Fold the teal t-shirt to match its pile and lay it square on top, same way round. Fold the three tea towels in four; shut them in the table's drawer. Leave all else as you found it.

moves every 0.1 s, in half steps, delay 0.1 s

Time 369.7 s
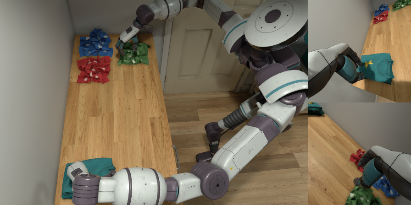C552 R467758554500600500407500463049t522523653i530593655m506593655e585706631 L438751343501600501566500425026t522465653i530419655m506418654e558725338

hold
hold
hold
L500502500
hold
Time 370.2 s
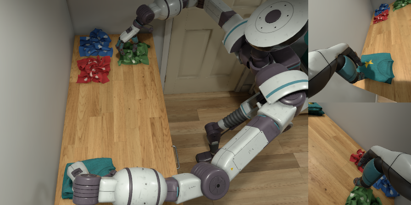C552 R467758554500600500407500463049t522523653i530593655m506593655e585706631 L438751343500600500567500425026t522465653i530419655m506418654e558725338

hold
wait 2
L489510507497506507500t500504500i500497500m500497500
L480518515494514513500t500507500i500493500m500493500
L475524521493516515500t500510500i500490500m500490500
L475522521493516515500t500511500i500489500m500489500
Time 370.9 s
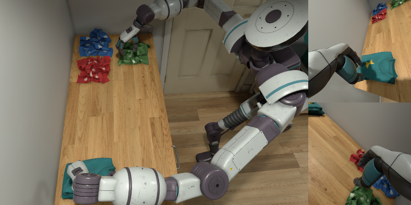C552 R468758554500600500407500463049t522523653i530593655m506593655e585706631 L435754345494600498562502422036t521470653i530414655m506414654e558726338

L475522521493516515500t500511500i500489500m500489500
L475522518495516516500t500512500i500489500m500489500
L476522517495516516500t500509500i500492500m500492500
L477524520495516516500
L477522520493516515500
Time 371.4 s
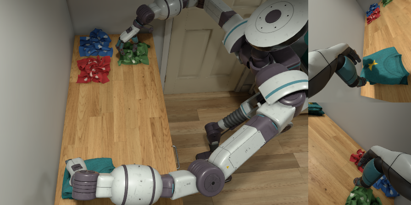C552 R468758554500600500407500463049t522523653i530593655m506593655e585706631 L428759350480598494550505413068t521486653i530398655m506398654e556729342

L475522518493516515500
L475522518493516515500
L477524520495516516500
L478530518
L477536515
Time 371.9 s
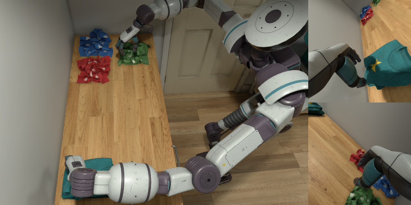C552 R468758554500600500407500463049t522523653i530593655m506593655e585706631 L422765354468595493538506407069t521487653i530397655m506397654e554732346

L476540517
L479538516
L487524510
hold
hold
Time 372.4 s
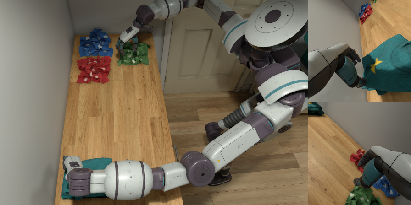C552 R467758554500600500407500463049t522523653i530593655m506593655e585706631 L417774358467594493536506407069t521487653i530397655m506397654e550733352

hold
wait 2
L500502500
L500506500
L500510500
L500514500
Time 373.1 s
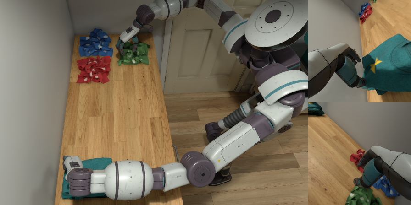C552 R468758554500600500407500463049t522523653i530593655m506593655e585706631 L417774358466594493536506407069t521487653i530397655m506397654e550733352

L500514500
L500514500
L500512500
L500512500
L500512500
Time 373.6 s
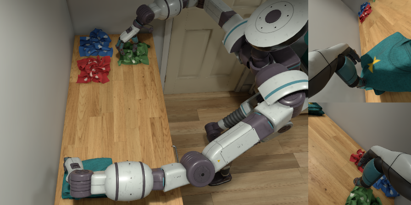C552 R468758554500600500407500463049t522523653i530593655m506593655e585706631 L417777358467594493536506407069t521487653i530397655m506397654e550735353

L500512500
L500512500
L499512502
L499512502
L500512500
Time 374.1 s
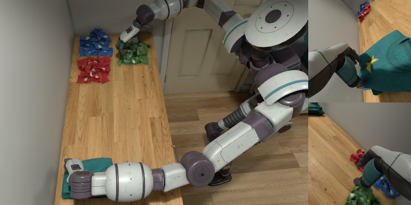C552 R468758554500600500407500463049t522523653i530593655m506593655e585706631 L417780358466594493536506407069t521487653i530397655m506397654e550736354

L500512500
L500512500
L500512500
L500512500
L500512500
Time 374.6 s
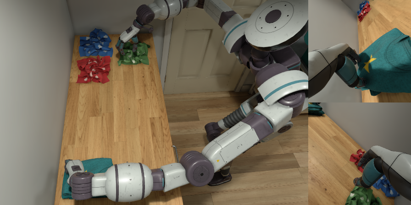C552 R468758554500600500407500463049t522523653i530593655m506593655e585706631 L417783358466594493536506407069t521487653i530397655m506397654e550737354

L500512500
L500512500
L500514500
L500514500
L500514500
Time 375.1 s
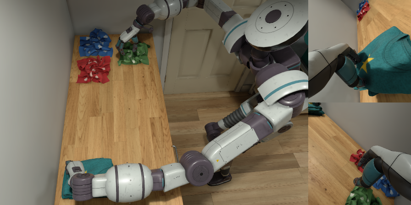C552 R468758554500600500407500463049t522523653i530593655m506593655e585706631 L417786358466594493536506407069t521487653i530397655m506397654e550738355

L498514499
L498514499
L500514500i500499500
L501514498
L498502499
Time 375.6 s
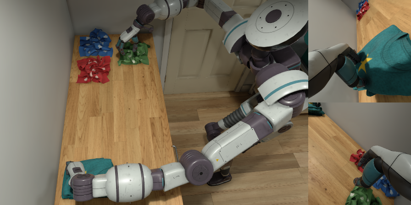C552 R468757554500600500407500463049t522523653i530593655m506593655e585706631 L417788358466594493536506407070t521487653i530397655m506397654e550738356

Lt501501501
hold
Lt501500501
hold
Lt501500500
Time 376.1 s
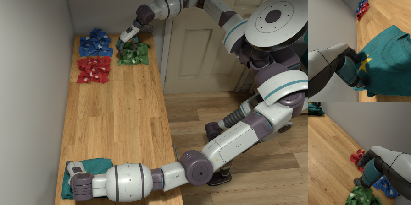C552 R468758554500600500407500463049t522523653i530593655m506593655e585706631 L417788358466594493536506407070t521488654i530397655m506397654e550738356

L500504497t501501500
L503480497t501496500i500504500m500502500
L505448497t501491499i500507500m500503500
L505424497t501489499i500508500m500504500
L510418498t500502500i500498500m500499500
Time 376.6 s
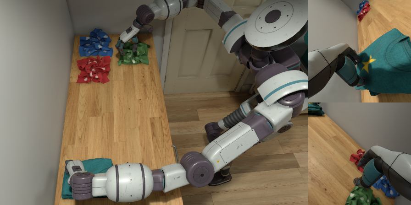C552 R467758554500600500407500463049t522523653i530593655m506593655e585706631 L417781358466594493536506407061t522482653i530402655m506399654e551737354

L527430499504494495500t499507500i500494500m500497500
L551446500506484489500t499508500
L567460500508478486500
L572462499510476488500e562526439
L571460501510476488500
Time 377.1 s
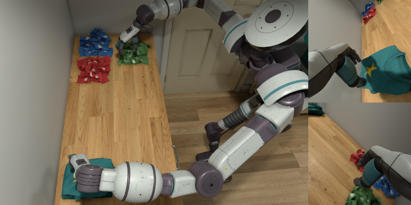C552 R467758554500600500407500463049t522523653i530593655m506593655e585706631 L428766358473596493547506412069t521487653i530397655m506397654e558739344

L571462501508476486500
L570462502510476485500
L570462500511476486500
L570462500511478486500
L568464498508478486500
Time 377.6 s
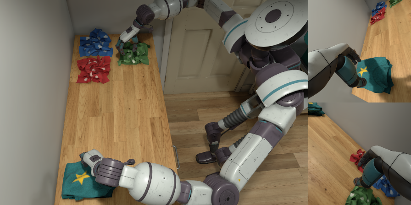C552 R467758554500600500407500463049t522523653i530593655m506593655e585706631 L447756358485599496566507425070t521487653i530397655m506397654e572743332

L548474500506484489500
L523488500
hold
hold
L530516514506496505500t500497500i500501500m500501500
